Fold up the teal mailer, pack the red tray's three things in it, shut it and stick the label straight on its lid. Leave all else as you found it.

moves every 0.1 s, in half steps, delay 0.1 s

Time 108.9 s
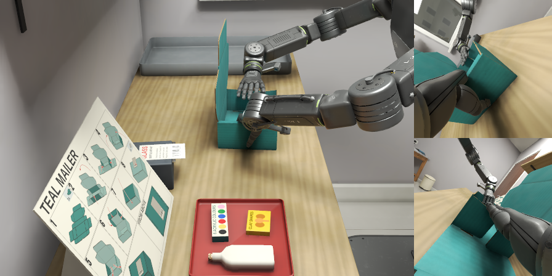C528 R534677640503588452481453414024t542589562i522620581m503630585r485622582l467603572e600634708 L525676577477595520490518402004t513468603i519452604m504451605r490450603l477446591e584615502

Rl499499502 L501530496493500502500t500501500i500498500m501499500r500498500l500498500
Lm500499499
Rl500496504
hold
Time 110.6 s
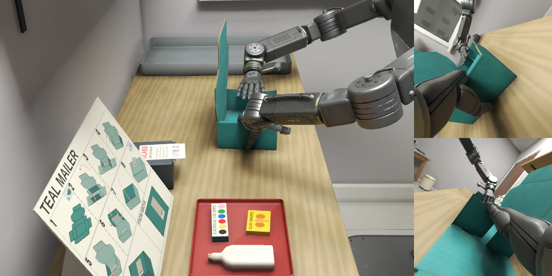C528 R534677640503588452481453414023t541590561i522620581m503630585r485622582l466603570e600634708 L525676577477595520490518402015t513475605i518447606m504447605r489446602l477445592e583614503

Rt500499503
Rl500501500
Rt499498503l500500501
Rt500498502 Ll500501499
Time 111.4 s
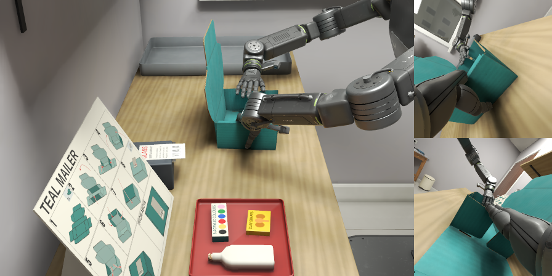C528 R533674640503588453480454413025t543587564i522620581m503630585r485622582l466603570e600633709 L524676578477595520490518402015t513474605i518447606m503447605r489447602l477446591e583614502

R514424566527520496500t502500499
R516440579532526494500t504500498l501500500
R516450585532528494500e540430551 Ll500500501
R516456585534530494500l500501499e542432546
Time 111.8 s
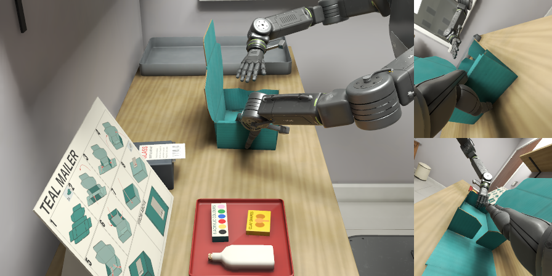C528 R535663651500594465469467411025t545587563i522620581m503630585r485622582l467602572e605623718 L524676578477595520490518402015t513474605i518447606m503447605r489447602l477446591e583614502

R516458585534530494500t501500500e542438539
R517460586534528494500e540446532
R517458588534528494500t501500500e539450528
R517460588534528494500t498501500
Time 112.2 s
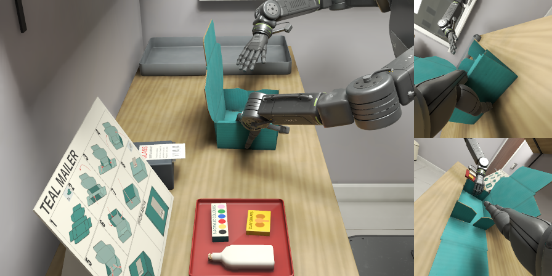C528 R537656666499599483454485413025t547587563i522620581m503630585r485622582l467604571e612613725 L524676578477595520490518402015t513474605i518447606m504447605r489447602l477445592e583614502

R513462580532528494500
R511472556523520495500t499500500 Ll500500499
hold
R503494511t501500500
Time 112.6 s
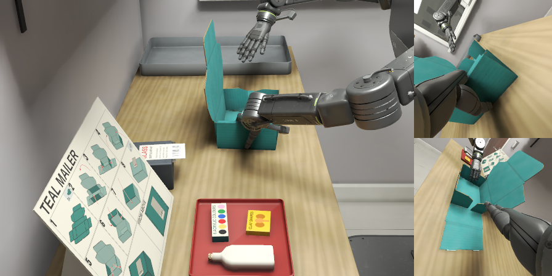C528 R539651678500600499442499419025t546588563i522620581m503630585r485622582l467603571e618606729 L524676578477595520490518402015t513474605i518447606m503447605r489447602l477445592e583614502

R501498503502500501500
hold
hold
Rt500499501i500499502m500497502
Rt500495506i501494506m500473518r500490509l500498502
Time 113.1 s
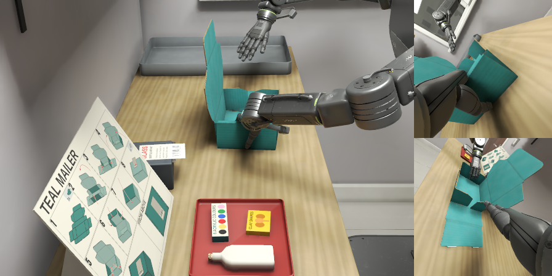C528 R539650679500600500441500419025t547587562i522620581m503629585r485622582l467603571e618606729 L524676578477595520490518402015t513474605i518447606m503447605r489447602l477445591e583614502

Rt496489512i502484514m501428514r503453520l502476515 Ll500501501
Rt490484514i502475518m501410478r505418499l510441509
Rt482485511i501480513m501434452r506424462l514432480
Rt485489505m500475454r507457451l510454460
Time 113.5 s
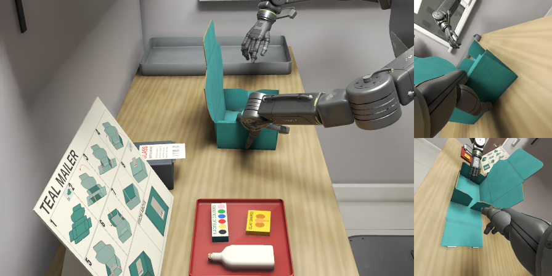C528 R539650679500600500441500419000t539575576i524601598m504544589r485555596l474562587e618606729 L524676578477595520490518402015t513474605i518447606m504447605r489447602l477445592e583614502

Ri500494502r503490468l506484466
Rr499500487l503499487
Rt500498502m500500498l501501496
Rt500498501 L501502496504500499500l500500499
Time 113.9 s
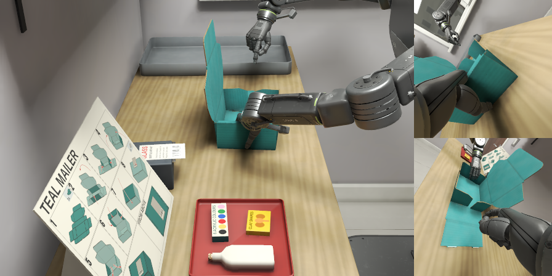C528 R539650679500600500441500419000t527567579i524592601m504534555r492532551l481531548e618606729 L524676578477595520490518402015t513474605i518447606m503447605r489447602l477446592e583614502

Rl500501498 L501496496512498502500
L499498496516498501500
L501506496515498501500m500501500
L501516496510498501500
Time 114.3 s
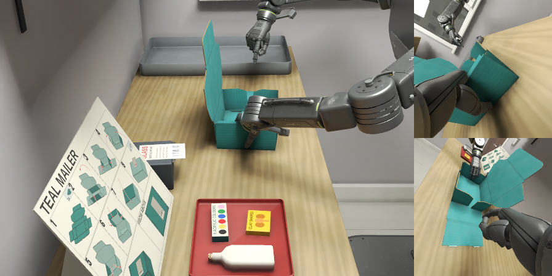C528 R539651679500600500441500419000t527565580i524592602m504534554r492532550l481532546e618606729 L524675578477594525490524403015t513474605i518447606m503447605r489447602l477445591e585615501

L503522497
L501526496502500501500
L502528494t500499499
L502526494497500501500
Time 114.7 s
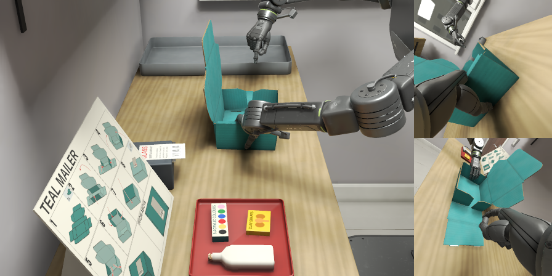C528 R540650679500600500441500419000t527565580i524592602m504534554r492532550l481532546e618606729 L524676578477593528491527404015t512475605i518447606m504447605r489447602l477445591e585618501

L502526494495500503500
L501524492493500502500t501499500l501501501
L501524492493500502500t501499500
L501524492492500504500
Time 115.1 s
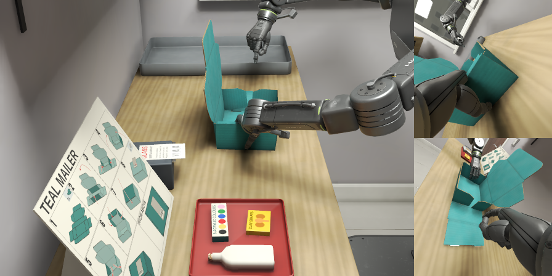C528 R540650679500600500441500419000t527565580i524592602m504534554r492532550l481532546e618606729 L524676578477594526491524403015t512474604i518447606m503447605r489446602l477444592e585617502

L501524492492500504500
L501524490491500503500
L501524490491500503500i500501499e495492503
L501524490491500503500i500502499
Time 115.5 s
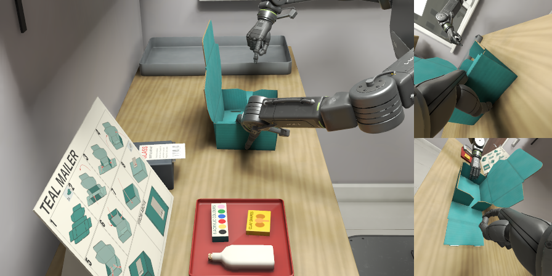C528 R540650679500600500441500419000t527565580i524592602m504534554r492532550l481532546e618606729 L524676577477595522490520403015t513474604i518446606m503446606r489445603l477444592e584616502

L501524490491500503500m500503499
L501524490491500503500i500503499r501503499l500502499
L501524490491500503500
Li499504499m500504499r501504499
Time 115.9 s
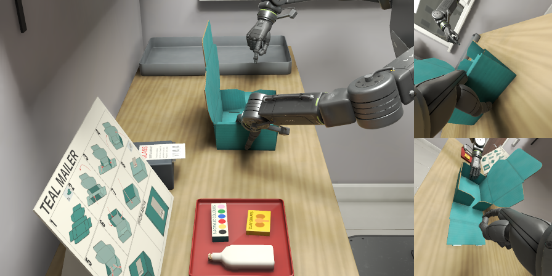C528 R540650679500600500442500419000t527565580i524592602m504534554r492532550l481532546e618606729 L524676576476595519490517402016t513474604i518445606m503445606r490445603l477445592e584614502

Li499505499r500504499
L500524494495498503500m500505498
Li500506499r500504499
Lm500505498
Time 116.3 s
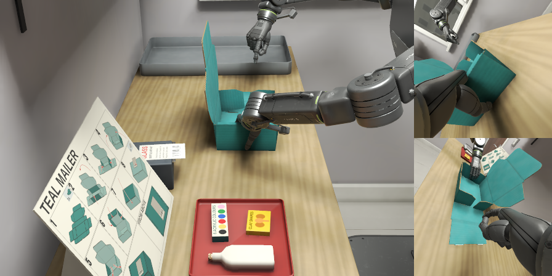C528 R540650679500600500442500419000t527565580i524592602m504534554r492532550l481532546e618606729 L524676576476596517490515402015t513474604i517445606m503446606r490446602l477445592e583613502

R499500497
Li500506498m500505498r500504499
Li500507498m500506498
Ri500501500 Ll501501500
Rt505503499i500506498m500499506r500499501 Lm501506498
Rt513509496i499515492m500507533r500498516l501497504 Li500507498r501504498
Rt517514491i498520487m500546551r498520546l497506529
Rt514517486i498519486m499587531r495568545l488539541 Li499508498m500506498
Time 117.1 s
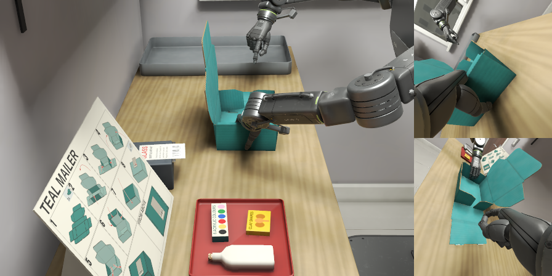C528 R539650679500600500441500419000t533568579i524598599m504532564r492530553l482531547e618606729 L524676576476595518490516402015t513474604i518446606m503446605r489447602l477446592e583613502

Rt508515484m499587500r494587519l483566525 Lr500504499
Rt502509490i499507493m499550484r496567492l486563500
Rt499505494i500505495r498529485l497539484 Lm500506498l500501500
Rt499501499m500507493r499509492l501511492 Li500508498
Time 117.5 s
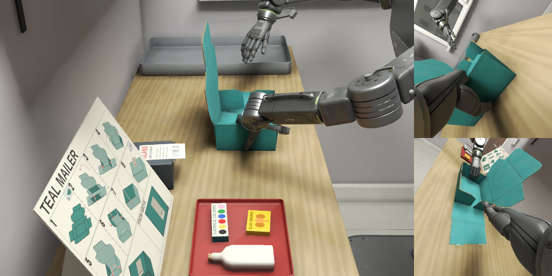C528 R539650679500600500441500419021t548586563i522617585m503622593r486609593l466588584e618606729 L524676576476595518490516402014t513474604i517446606m503447605r489447602l477446592e583613502

R496502492498498499500t499500501r499507493l501506494 Lm501507498
R491510470489490496500l500503497 L501520496l500500499
R487520445479480495500t500500501 L503518499
R482528427471474492500t500500499 L502516501i500508497
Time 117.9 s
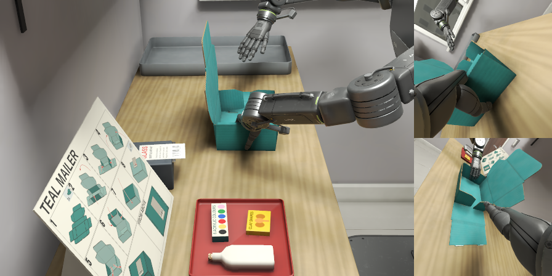C528 R539651678501600499443499418025t546587563i522621581m503628586r485621583l467602572e617606728 L524676576476595518490516402014t513474604i518447606m504447606r489447602l477446592e583613502

R481532420466472493500 Li500508497
R479532417466470493500 Lm500506497l500500501
R479534417465470492500t500501500
R479534417465470492500t498501500e439548450
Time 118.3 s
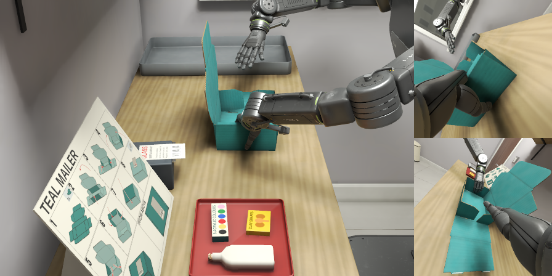C528 R536655665506598482455487411026t548586562i522621581m503629586r485621582l466603572e609613724 L524676576476595518490516402014t513474604i518447605m504448606r489447602l477446591e583613502

R479534417465470492500t501500500
R479534417465470492500t500500499 Lm499506497
R479536417466470495500t501500500 Li499508497
R481542420466472495500t499500500
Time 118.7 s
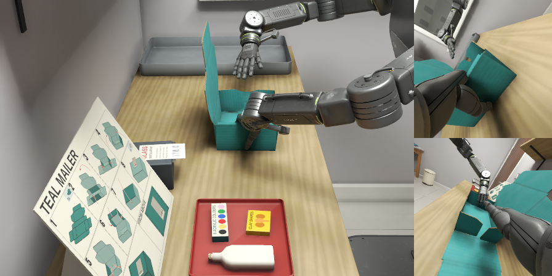C528 R533661652516593466470471409025t547587562i522621581m503629586r485621582l466603572e599621715 L524676576476595518490516402013t513474604i518447605m503448605r489447602l477446592e583613502

R484550429470476494500
R489556450480482496500 Li499508498
R495554471 L501516498
R497546489496496499500 Lm501505498r501503500
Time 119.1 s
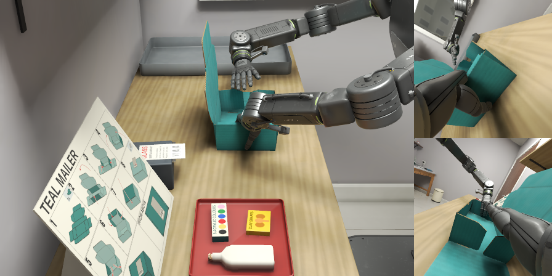C528 R530668640525585453482457412025t546587562i522621581m503629586r485621582l466603572e591630702 L524676576476595518490516402013t513474604i517447605m502448605r489448602l477446592e583613502

R499534497
R503522499
Lr500502499
R508514501 Li500508497
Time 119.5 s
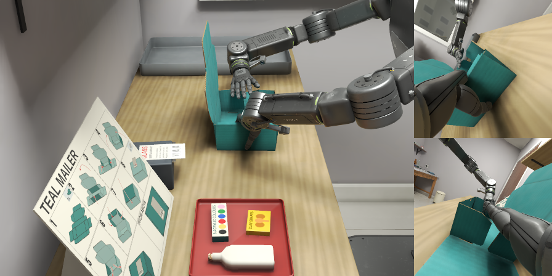C528 R530673638525584452484455412025t546587562i522621581m503629586r485621582l467604570e589633698 L524676576476595518490516402014t513474604i517447606m503447605r490447603l477446592e583613502

R510516501
R513516500l499498502
R515516501 Li500508497r500502499
R515516501l499497503 Lm501505497
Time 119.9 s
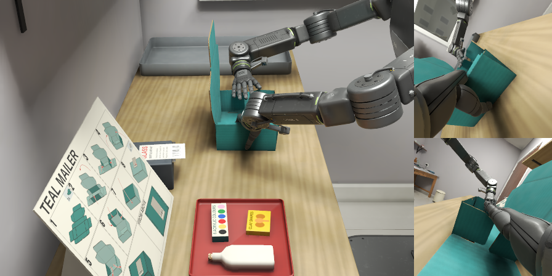C528 R531674638524584452484455412025t546587562i522621581m503629586r485621582l467605570e590633699 L524676576476595518490516402014t513474604i517447605m503447605r490447602l477446592e583613502

R513516500
R511514499l498498503 Li500508498r500502499
Rl498498502
Lm500506498
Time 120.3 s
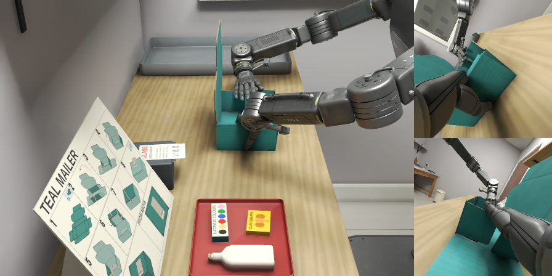C528 R533675638524584452484455412025t546587562i522621581m503629586r485621582l467604570e592634700 L524676576476595518490516402014t513474604i517447605m504447605r490447602l477446592e583613502

Rl499495506
Rl500494506
Rl500497503
Rl500495505
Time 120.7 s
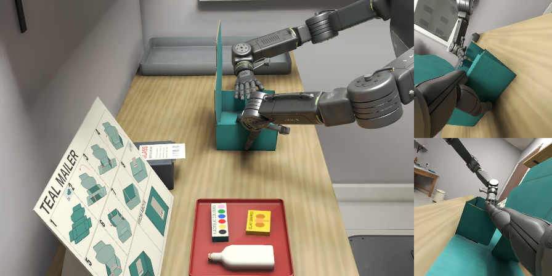C528 R533675638523585452484454412025t546587562i522621581m503629586r485621582l466604571e592634701 L524676576476595518490516402014t513474604i518447606m504447605r489447602l477446592e583613502

Rl499499499 Li500509497
Rt502500500l499502497
Rl499504495 Lt500501500i500508497m500505498l500501500
R500506500499500496500t501500500l500503494 L501514498t500496500i499503499m500501499r501500500l500505500
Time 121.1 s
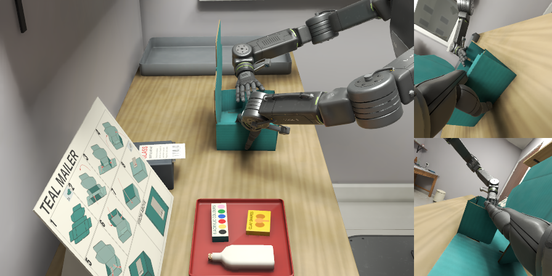C528 R533676638524585452484455412025t547587562i522621581m503629586r485621582l466599577e592634701 L524676576476595518490516402014t513474604i518447605m504447605r489447602l477446592e583613502

Rt499500500l500503494 L503510499i499501500m499500500r500499500l500505500
L502508501i499501500m500501500l500501500
Rt498500501l500501498 Lt500496500i500501500m500501500l500500499
Rl500501498 L500508500t501491497i500507498m501504499r500501500l501503499
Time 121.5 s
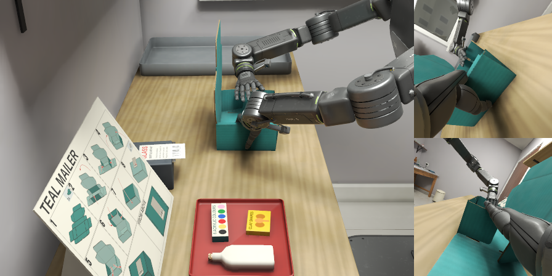C528 R533676638524584452484455412025t547587562i522621581m503629586r485621582l466602571e592634701 L524676576476596517490515402012t513471604i517446606m503446606r489446602l477447592e583613502

Rt499500501 Lt503476489i499516494m501508496r500503499
Rt498501501l500501499 Lt505465478i499524489m501512494r501506498
Lt505465477m500511495l500503499
Rt499500500l500500501 Lt505465477l500503499
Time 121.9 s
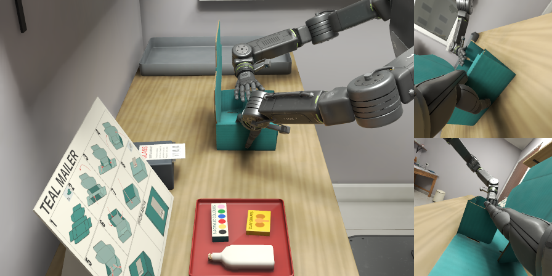C528 R533676638524584452484454412025t547587563i522621581m503629586r485621582l467603569e592634701 L524676576476596516490514402004t513467603i517451604m504450604r490449601l477448592e583612502

Rt497501500l500500501
Rt495502500l500500501
Rt494502501l500500501
Rt499500501 Lr500503499
Rl500499501
Rl500499501
Rt500500501l500499502
R501504503501502498500t501499500l500499502 Lt505468480i500518492
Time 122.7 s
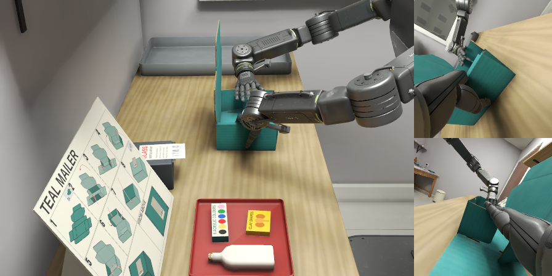C528 R533676638524584452484455412025t546588563i522621581m503629586r485621582l467603571e592634701 L524676576476596516490514401003t513466603i517451604m503450604r490449601l477449591e583612502

R499500504503506509500e511492516 Lt504472483i500516493m500507497
R496494507507512523500l499500501 Lt503474486i501514494m500506498r500502500l500502500
R497492509508518534500l499501500 Lt503476488i502513495m500505498
R499492510508520539500t497501501l500501499 Lt502478488i499512495
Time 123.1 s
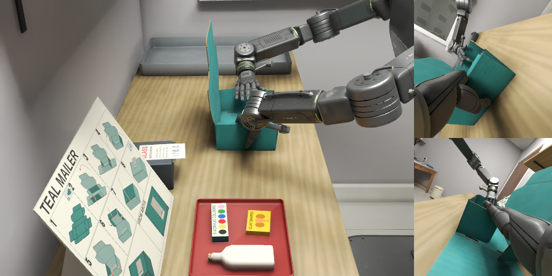C528 R533676638515587453484455412026t549586562i522621581m503629586r485621582l466603573e594633703 L524676576476596516490514401004t513467603i518451605m503450604r490449601l477449592e583612502

R499498508505518535500 Lt502479489m501504498l500503499
R496502507505514529500t498500501l501500500 Lt502479490i500511496
R494508504502510518500t501499500l500499500 Lt502480490
R491512503t501498500 Lt502480491i500510496m500504499l500502500
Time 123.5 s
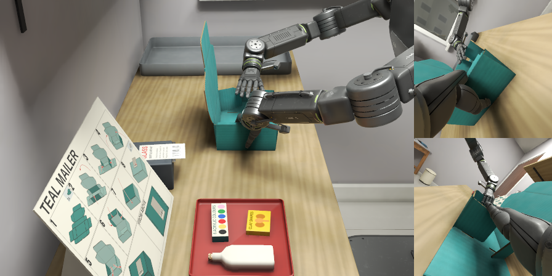C528 R531675640495589455484455412024t543588562i522621581m503629586r485621582l467602574e600633709 L524676576476596516490514401004t513467603i517451605m504450604r490449602l477449592e583612502

R491516501l499502497
R489518501t503498502 Lt501481491
R489518501t503498503 Ll500503499
R492518499t506497503 Lm500503498
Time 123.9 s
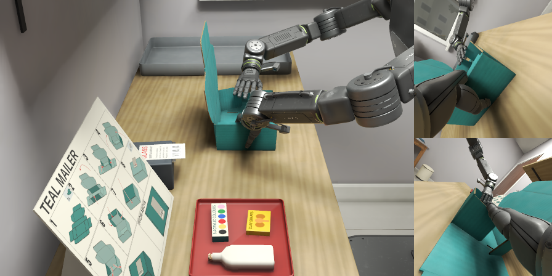C528 R530676640492589455483455413023t542589560i522621581m503629586r485621582l467601575e601634709 L524676576476596516490514401004t513467603i518451605m504450605r490450602l477449592e583612502

R494516500t504497504
Rt505496504
hold
Rt503496505
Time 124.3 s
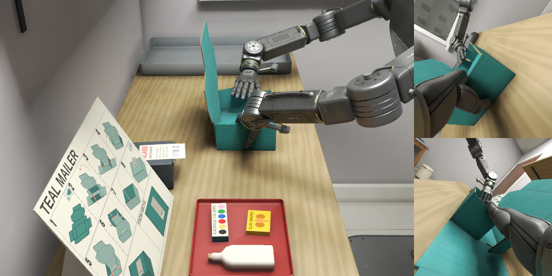C528 R528676640492589455483454413024t545589560i522621581m503629586r485621582l467601574e600634708 L524676576476596516490514401004t513467603i518451605m503450604r490450602l476449592e583612502

hold
Rt503496506
Rt503496506l500499501
Rt503495507l500502498
Rt502495507 Lt501481492i500509497m500503499r500503499
Rt502495507
